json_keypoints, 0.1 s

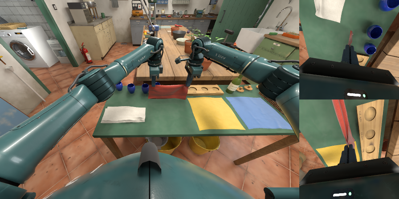R 592 -226 947, 0 0 -100, 100 2 0, 2. L 588 -23 947, -1 0 -100, 100 1 -1, 2. Base. Head 0 45. Camera 111 0 1297, 71 0 -71, 0 -100 0
{"right": {"points": [592.1, -225.9, 1066.8, 581.1, -226.4, 946.8, 603.3, -225.9, 946.8]}, "left": {"points": [588.9, -22.6, 1067.2, 599.3, -22.6, 947.2, 577.3, -22.9, 947.3]}, "base": [0.0, 0.0, 0.000], "head": [0.000, 0.785]}

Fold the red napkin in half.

{"right": {"points": [601.1, -224.8, 1065.8, 588.4, -226.5, 945.8, 613.9, -225.8, 945.8]}, "left": {"points": [596.8, -21.3, 1066.4, 610.1, -22.3, 946.5, 584.5, -22.7, 946.4]}, "base": [-0.1, -0.1, 0.000], "head": [0.002, 0.783]}
